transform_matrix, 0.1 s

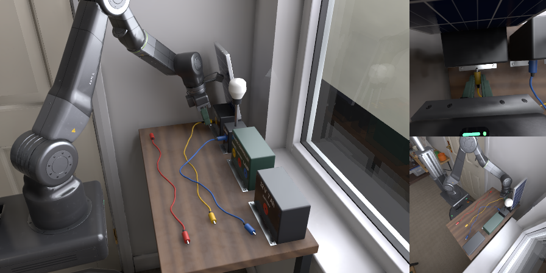R 564 279 852, 26 -2 -97, -6 -100 0, 13. Camera 233 -812 1464, 24 82 -51, 96 -29 -1
matrix: 0.965 -0.059 0.256 0.564 -0.057 -0.998 -0.017 0.279 0.256 0.002 -0.967 0.852; gripper: 0.013

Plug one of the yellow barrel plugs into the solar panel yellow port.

matrix: 0.965 -0.059 0.256 0.572 -0.057 -0.998 -0.017 0.278 0.257 0.002 -0.966 0.852; gripper: 0.000
